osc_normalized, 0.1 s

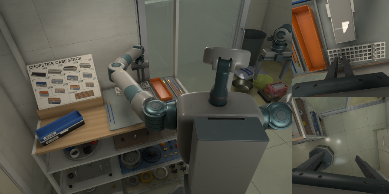R 469 -379 278, 0 0 -100, 0 -100 0, 128. L 757 395 71, 0 0 -100, -32 95 0, 20. Base. Camera -570 186 951, 78 11 -61, 8 -99 -7

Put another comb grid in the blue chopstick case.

[0.000, 0.000, 0.000, 0.000, 0.000, 0.000, -1.00, -0.003, 0.006, 0.000, 0.000, 0.000, 0.000, 0.69, 0.000, 0.000, 0.000]
